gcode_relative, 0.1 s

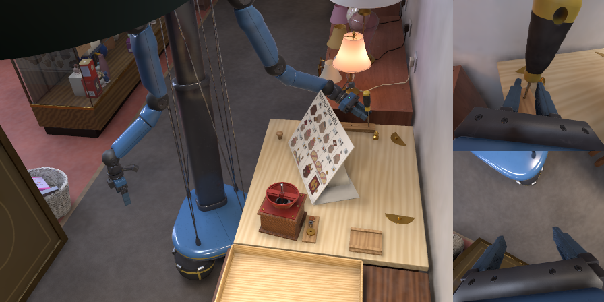R 132 -449 726, 0 0 -100, 98 22 0, 94. L 264 714 882, 78 49 -39, 51 -86 -6, 30. Base. Camera 1761 -362 2111, -76 20 -61, 33 94 -10

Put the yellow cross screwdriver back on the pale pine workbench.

T2 G91 G1 X0.0 Y0.0 Z0.0 A0.0 B0.0 C0.0 S2.0
